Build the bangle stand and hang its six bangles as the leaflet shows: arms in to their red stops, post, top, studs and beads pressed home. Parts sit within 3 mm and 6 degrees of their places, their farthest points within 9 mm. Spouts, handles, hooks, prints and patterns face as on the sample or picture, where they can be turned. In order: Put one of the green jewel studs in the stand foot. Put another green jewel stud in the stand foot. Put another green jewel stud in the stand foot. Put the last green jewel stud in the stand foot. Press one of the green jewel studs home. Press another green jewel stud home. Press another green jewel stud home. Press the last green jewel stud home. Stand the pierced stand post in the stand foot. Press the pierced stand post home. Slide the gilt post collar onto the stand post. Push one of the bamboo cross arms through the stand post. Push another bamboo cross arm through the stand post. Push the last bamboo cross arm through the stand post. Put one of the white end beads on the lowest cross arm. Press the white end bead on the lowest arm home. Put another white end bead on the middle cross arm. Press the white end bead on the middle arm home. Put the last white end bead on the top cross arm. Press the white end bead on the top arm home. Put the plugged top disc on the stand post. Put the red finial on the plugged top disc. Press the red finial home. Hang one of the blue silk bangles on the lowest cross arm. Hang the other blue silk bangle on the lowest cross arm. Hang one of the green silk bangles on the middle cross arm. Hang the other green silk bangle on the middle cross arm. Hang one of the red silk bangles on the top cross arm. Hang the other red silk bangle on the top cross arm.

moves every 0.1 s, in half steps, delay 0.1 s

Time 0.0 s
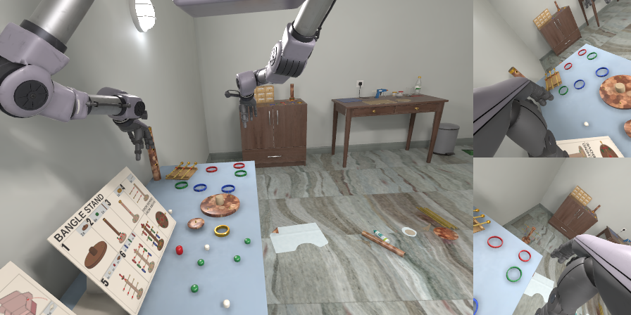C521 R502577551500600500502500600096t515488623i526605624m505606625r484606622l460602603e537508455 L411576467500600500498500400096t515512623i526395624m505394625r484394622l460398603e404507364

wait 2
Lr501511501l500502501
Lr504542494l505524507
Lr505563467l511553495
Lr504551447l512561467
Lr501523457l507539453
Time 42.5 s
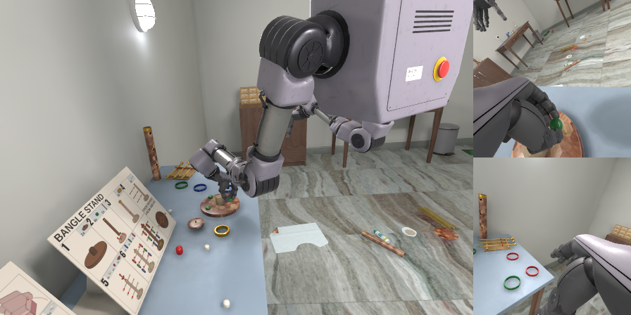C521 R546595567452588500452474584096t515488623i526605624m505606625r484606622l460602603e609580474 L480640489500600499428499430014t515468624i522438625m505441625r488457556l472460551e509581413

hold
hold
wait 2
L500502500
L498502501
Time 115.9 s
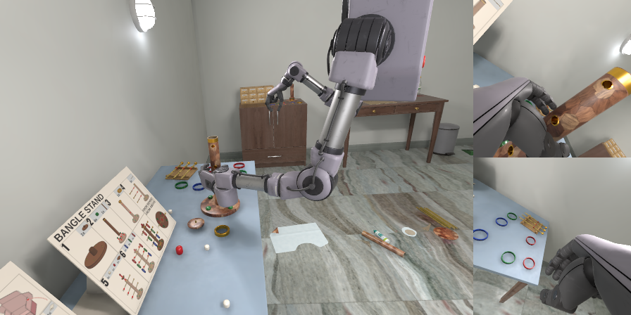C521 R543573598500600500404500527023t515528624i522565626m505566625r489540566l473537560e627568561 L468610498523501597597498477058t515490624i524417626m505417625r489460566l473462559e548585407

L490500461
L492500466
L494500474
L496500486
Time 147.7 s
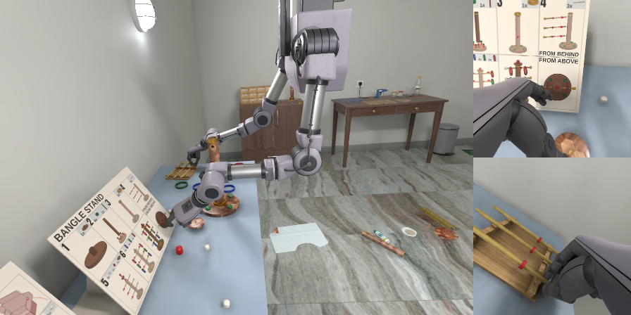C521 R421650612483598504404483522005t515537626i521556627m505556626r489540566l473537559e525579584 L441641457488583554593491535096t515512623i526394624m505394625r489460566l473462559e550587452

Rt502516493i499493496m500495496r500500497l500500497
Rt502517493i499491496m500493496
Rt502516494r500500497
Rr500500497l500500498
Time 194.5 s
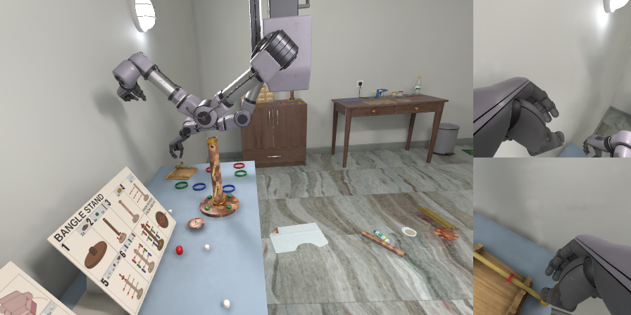C521 R397638618500600500402500522020t515530624i522564625m505564625r489540566l473538559e499580597 L389538540521571567585520452024t515472624i522434625m505434625r489460566l473462560e467553499

hold
hold
R502506499
R504514498
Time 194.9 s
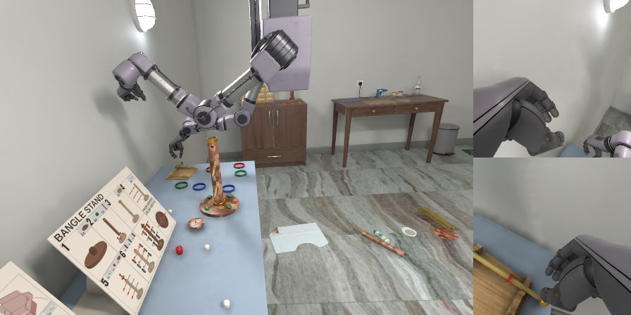C521 R397638618500600500402500522020t515530624i522564625m505564625r489540566l473538559e499580597 L388538540521571567585520452024t515472624i522434625m505434625r489460566l473462560e467553499

R506528498
R506536498
R505538496
R504532498
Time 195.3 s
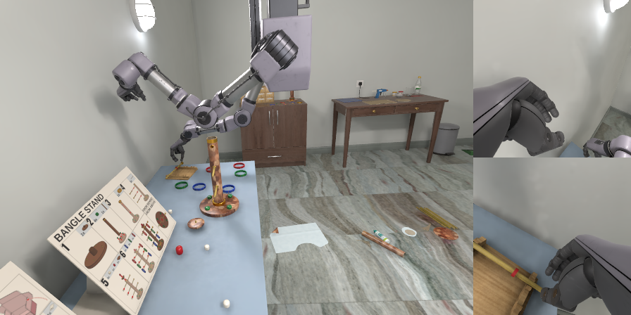C521 R398645617500600500402500522020t515530624i522564625m505564625r489540566l473538559e499580597 L389538540521571567585520452024t515472624i522434625m505434625r489460566l473462560e467553499

R502526499
R502522499
R500514500
R500508500
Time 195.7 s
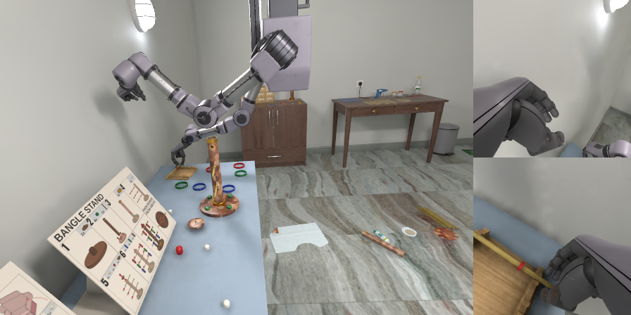C521 R398650617500600500402500522020t515530624i522564625m505564625r489540566l473538559e498580597 L389538540521571567585520452024t515472624i522434625m505434625r489460566l473462560e467553499

R500504500
hold
hold
Rt500501500i500499500m500498500
Rt500505500i500496500m500495500
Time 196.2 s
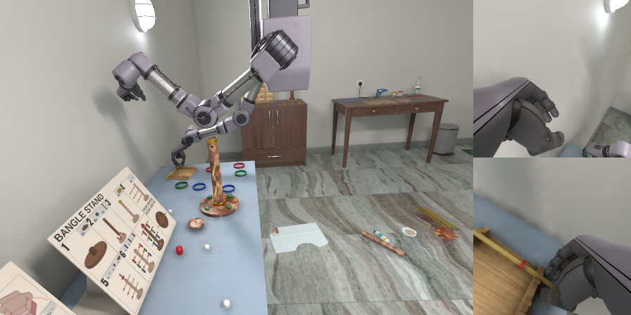C521 R398651617500600500402500522019t515530624i522564625m505564625r489540566l473538559e498580596 L389538540521571567585520452024t515472624i522434625m505434625r489460566l473462560e467553499

Ri500496500m500495500
Rt500505500i500495500m500495500
Rt500504500i500495500m500495500
Rt500504500i500495500m500495500
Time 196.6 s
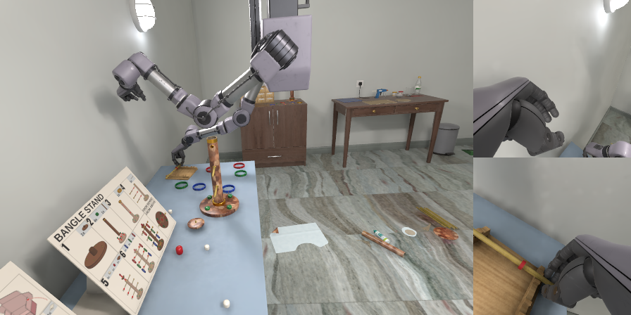C521 R398650617500600500402500522008t515535624i521559625m505558626r489540566l473538559e498580596 L389538540521571567585520452024t515472624i522434625m505434625r489460566l473462560e467553499

Rt500504500i500495500m500494500
Rt500499500i500495500m500500499
Rt500504498i500498499m500497498
Rt501511496i500496498m500495497r500500498l500500499
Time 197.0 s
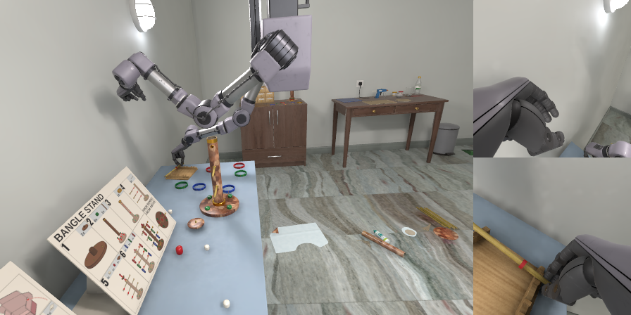C521 R398650617500600500402500522006t515535625i521555626m505555625r489540566l473538559e498580596 L388538540521571567585520452024t515472624i522434625m505434625r489460566l473462560e467553499

Rt502518494i500495497m500493497r500500497l500500497
Rt502518494i499493497m500492496
Rt502516494r500500497
Rr500500497l500500498
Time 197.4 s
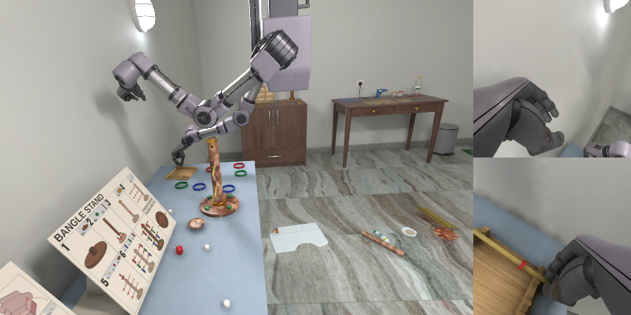C521 R398650617500600500402500522003t515537624i521555625m505555625r489540563l473538556e498580596 L389538540521571567585520452024t515472624i522434625m505434625r489460566l473462560e467553499

Rl500500498
Rr500500497l500500498
Rl500501498
Rr500501497l500501498
R500494500
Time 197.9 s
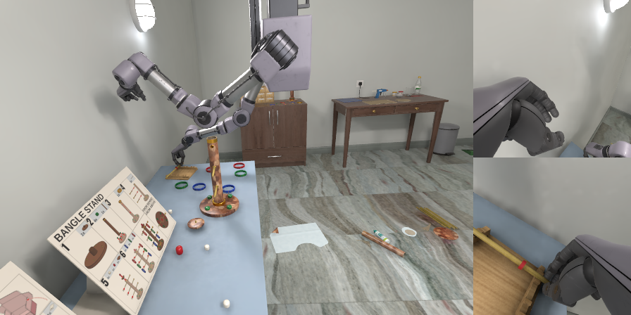C521 R398651617500600500402500522003t515537624i521555625m505555625r489540559l473539553e498580596 L389538540521571567585520452024t515472624i522434625m505434625r489460566l473462560e467553499

R500486500r500501498l500501498
R500474500499498498500
R498460501498498496500
R498436501499494492500t502515495r500502499l500501499
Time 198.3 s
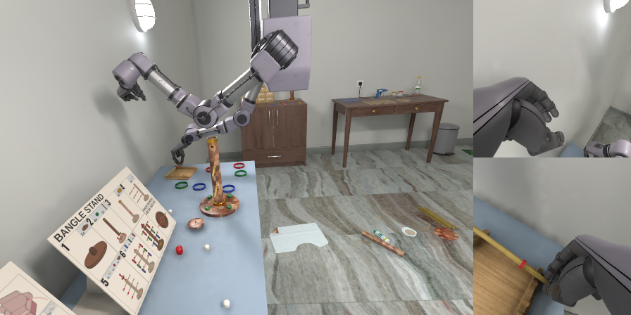C521 R398646617501600500402501521003t515537624i521555625m505555625r488541557l472540551e499580597 L389538540521571567585520452024t515472624i522434625m505434625r489460566l473462560e467553499

R498418501498490486500
R496402502499486481500
R494396500499486477500
R494390500498484475500
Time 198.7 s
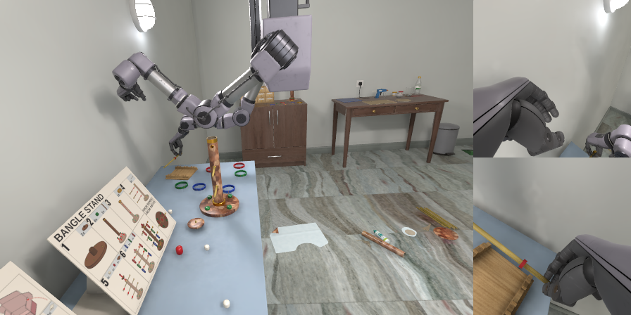C521 R398628617511599500402511514003t515537624i521555625m505555625r488543556l472541551e495578599 L389538540521571567585520452024t515472624i522434625m505434625r489460566l473462560e467553499

R496394500496484476500
R496396500497484477500
R496406500498486479500
R496428500499490483500
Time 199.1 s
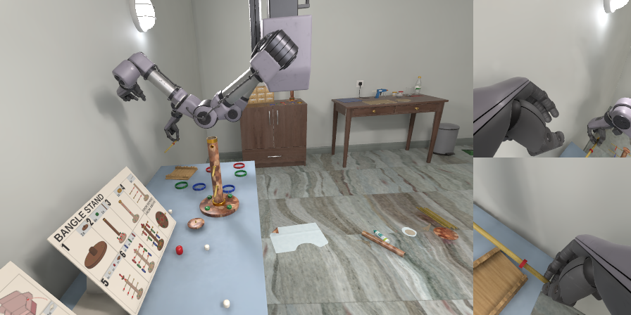C521 R398606617527596500404527502003t515537624i521555625m505554625r488543556l472541550e483570601 L389538540521571567585520452024t515472624i522434625m505434625r489460566l473462560e467553499

R498452501499494487500
R500478500
R500494500
hold
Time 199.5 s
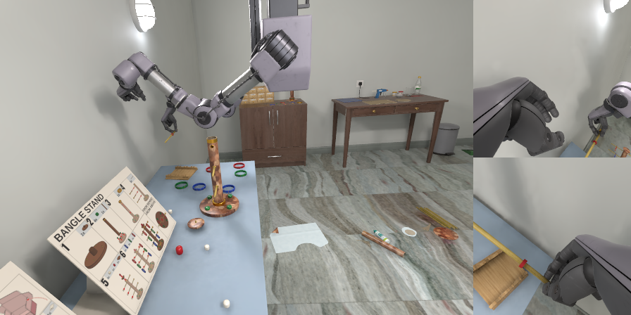C521 R398597617534594501406534499003t515537624i521555625m505554625r488543556l472541550e479567602 L388538540521571567585520452024t515472624i522434625m505434625r489460566l473462560e467553499

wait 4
R502500499
hold
hold
hold
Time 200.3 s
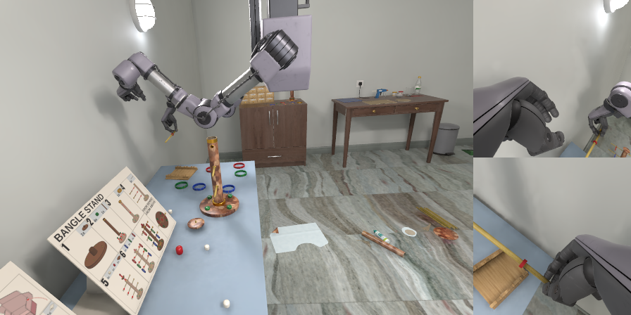C521 R398597617534594501406534499003t515537624i521555625m505554625r488543556l472541550e479567602 L389538540521571567585520452024t515472624i522434625m505434625r489460566l473462560e467553499

B499500500
B496503500
B489507500
B480513500
B472518500
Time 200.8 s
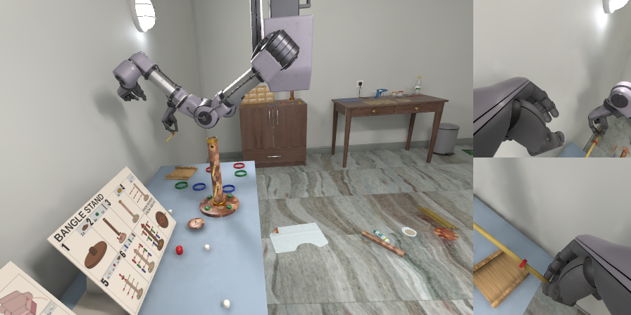C521 R401597616534594501406534499003t515537624i521555625m505554625r488543556l472541550e483567599 L391537539521571567585520452024t515472624i522434625m505434625r489460566l473462560e471553496

B465523500
B459527500
B453531499
B448534499
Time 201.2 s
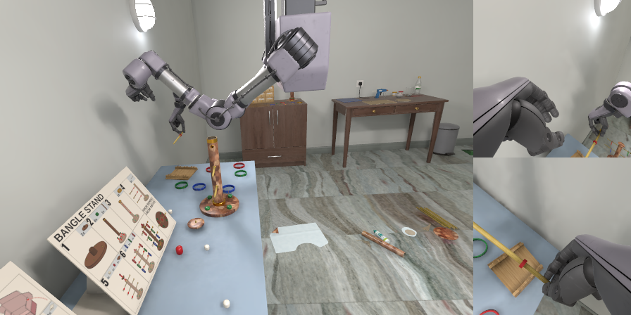C521 R416597605534594501406534499003t515537624i521555625m505554625r488543556l472541550e500567588 L407537528521571567585520452024t515472624i522434625m505434625r489460566l473462560e488553485

B446536500
B443538500
B441539500
B442538499
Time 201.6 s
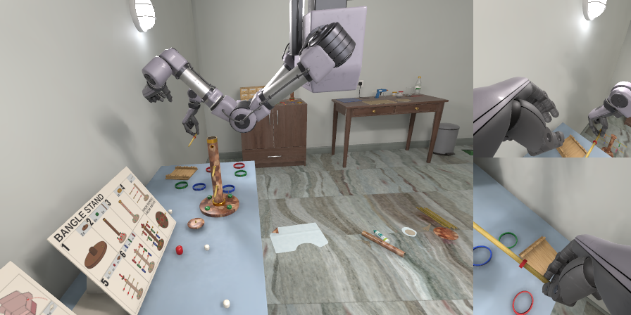C521 R440597589534594501406534499003t515537624i521555625m505554625r488543556l472541550e524567571 L430538512521571567585520451024t515472624i522434625m505434625r489460566l473462560e512553468

B443537499
B445536500
B449534500
B454531500
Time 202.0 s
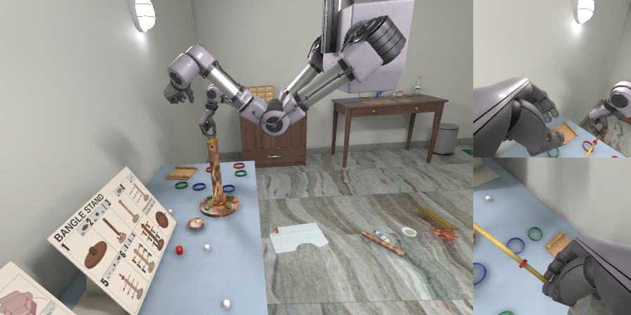C521 R465598572534594501406534499003t515537624i521555625m505554625r488543556l472541550e548567555 L455538495521571567585520451024t515472624i522434625m505434625r489460566l473462560e535553453

Ri499492497m500493497 B458528499
B464523500
B471518500
R496498502 B479514500
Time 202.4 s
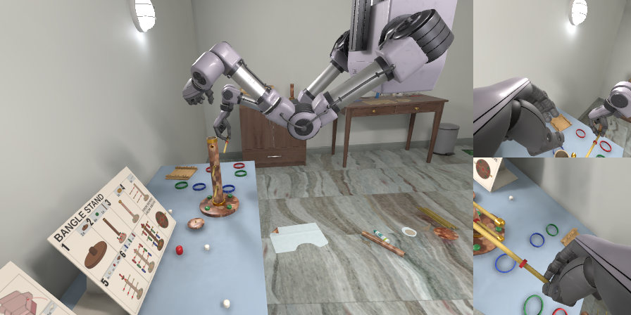C521 R482598561534594501406534499003t515537624i521555625m505554625r488543556l472541550e564567544 L472538484521571567585520451024t515472624i522434625m505434625r489460566l473462560e551553442

B488509500
B495504500
hold
hold
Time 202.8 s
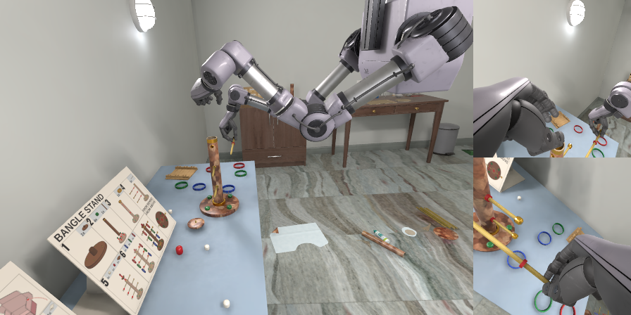C521 R486598557534594501406534499003t515537624i521555625m505554625r488543556l472541550e567567542 L476538481521571567585520451024t515472624i522434625m505434625r489460566l473462560e554553439

hold
hold
R490492507 L497512508500502500500
R478480514 L494528516500506500500
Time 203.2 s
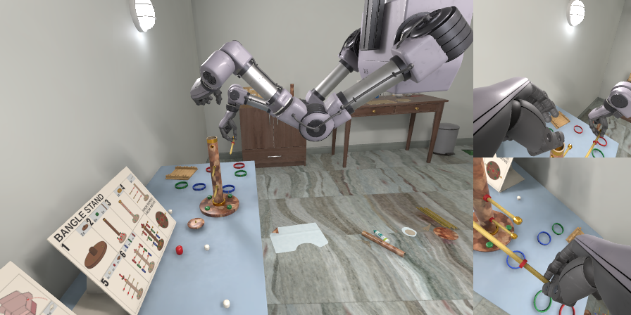C521 R486598558534594501406534499003t515537624i521555625m505554625r488543556l472541550e566566542 L476538481521571567585520451024t515472624i522434625m505434625r489460566l473462560e554553440

R456466523 L487550531500512500500
R439456526 L482572545500516500500
R433454515 L478582551500516500500
R434458498 L479588552498518501500
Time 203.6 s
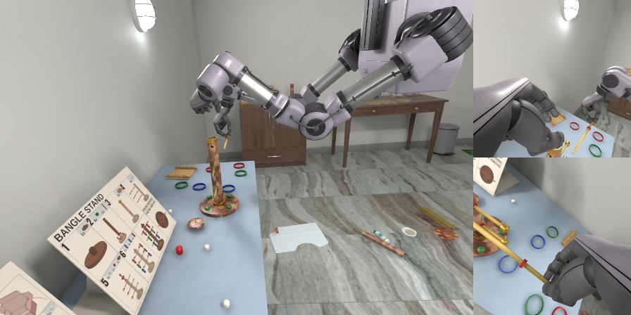C521 R476590562535594501406535499003t515537624i521555625m505554625r488543556l472541550e555554544 L473550488528571564580520443024t515472624i522434625m505434625r489460566l473462560e553551442

R449468482 L481588552498518501500
R470480480 L481578547500516500500
R488492488 L485560537500512500500
L490536522498506501500
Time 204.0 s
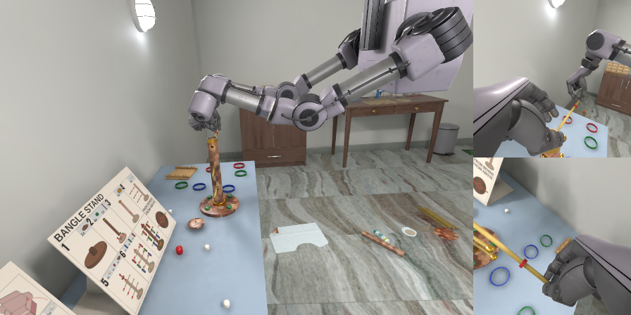C521 R467584559535594501406535499003t515537624i521555625m505554625r488543556l472541550e549545541 L469568499537571560572519433024t515472624i522434625m505434625r489460566l473462560e547541443

L496518510
hold
hold
R500500500500498500500
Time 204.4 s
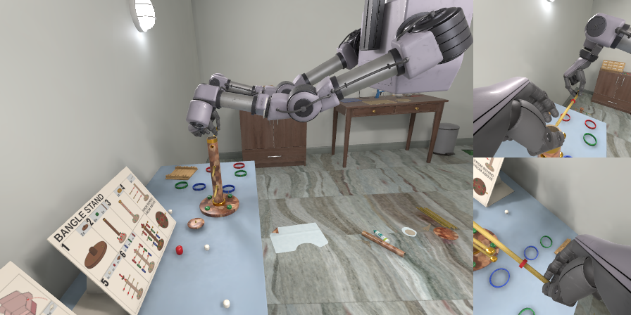C521 R467584559534594501406534499003t515537624i521555625m505554625r488543556l472541550e549545541 L469571501537572559571519432024t515472624i522434625m505434625r489460566l473462560e546539444

hold
hold
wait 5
R499500498 L500502500
R498500496 L498506501
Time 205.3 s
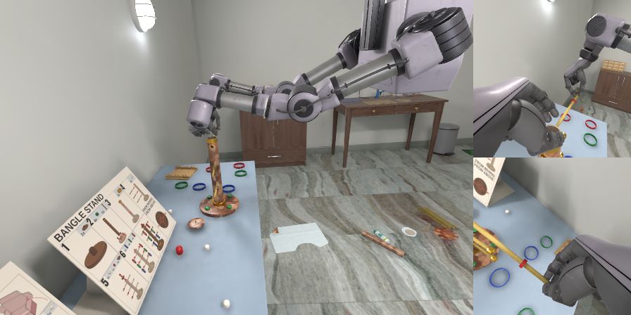C521 R467584559534594501406534498003t515537624i521555625m505554625r488543556l472541550e549545541 L469571501537572559571519432024t515472624i522434625m505434625r489460566l473462560e546539444

R498498494498498501500 L497510499
R499498492498496501500 L499514498
R500500489497496499500 L502516499
R499500487497496499500 L504516500
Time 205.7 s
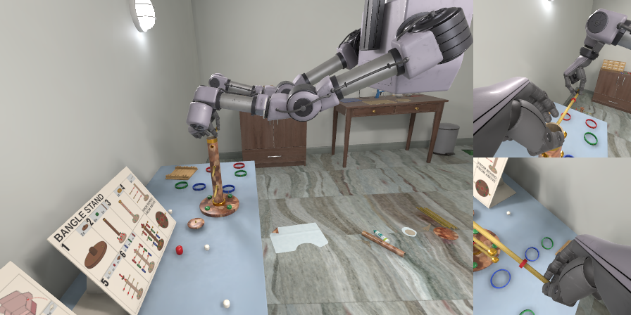C521 R466584558534594501406534496003t515537624i521555625m505554625r488543556l472541550e549545541 L468574501537572559571519432024t515472624i522434625m505434625r489460566l473462560e546539443

R498498490498496501500 L504514500
R498500490498496501500 L506518500
R501502493497496499500 L508522499
R502500495 L508522499499500498500m500500501
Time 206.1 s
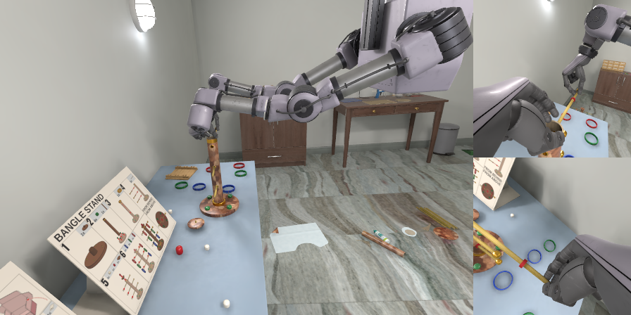C521 R466584555534594500406534493003t515537624i521555625m505554625r488543556l472541550e548544540 L469574501536572559571520432023t516472624i522434625m505434624r489460566l473462560e547540443

L508522499
hold
Lm500500502
Lt498500500
R502502499
